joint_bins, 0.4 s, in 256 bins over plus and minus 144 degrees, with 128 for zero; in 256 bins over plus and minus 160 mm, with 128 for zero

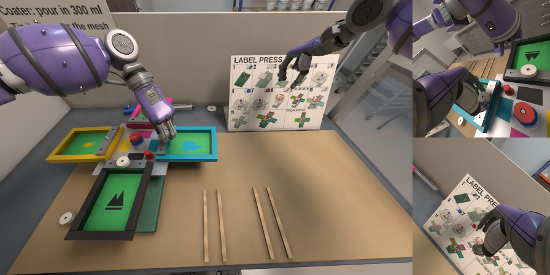R joints 143 59 -110 86 94 -55 14, 618 -304 228, 0 0 -100, 97 25 0, 39, tips 15 20 124, 24 73 125, 6 74 125, -10 40 66. L joints 123 40 -96 89 130 -86 -90, 458 114 152, 0 -1 -100, 72 69 -1, 20, tips 18 -31 124, 23 -69 126, 5 -63 124, -10 -43 56. Torso joints 387. Base. Head -2 50. Camera 178 -4 462, 65 -3 -76, -4 -100 0

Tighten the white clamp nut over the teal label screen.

128 128 128 128 128 128 128 105 128 128 128 128 128 128 128 128 128 128 128 128 131 116 123 122 123 112 95 11 128 128 128 127 130 127 128 127 128 128 128 128 131 128 128 128 128 128
